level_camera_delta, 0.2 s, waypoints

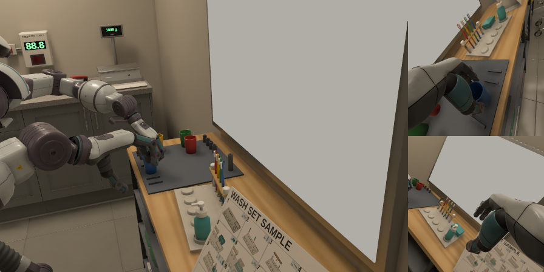R -191 415 845, 34 89 31, 67 -46 58, 77, tips 22 10 153, 33 106 155, 9 107 154. L -279 680 1530, 0 100 1, -89 0 45, 60, tips 21 -17 153, 34 -99 155, 9 -98 154. Base. Camera 762, -2 36 93, 100 5 0

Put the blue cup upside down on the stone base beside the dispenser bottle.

R500500500500500500501t500499500i500501500m500500501 L500500500500500500491t500495500i500506500m500506500 B500500500
